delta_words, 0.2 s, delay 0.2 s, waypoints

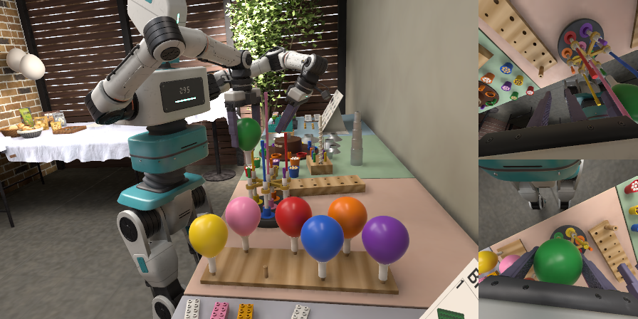R 3 260 1088, 0 100 0, 69 0 73, 98. L 136 257 1220, -46 85 26, -48 0 -87, 35. Base. Camera 550, -2 29 96, 100 8 0

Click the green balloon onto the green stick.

R right 1 down 8 near 1 ccw 1 close 11 L right 0 tipaway 0 B499500500
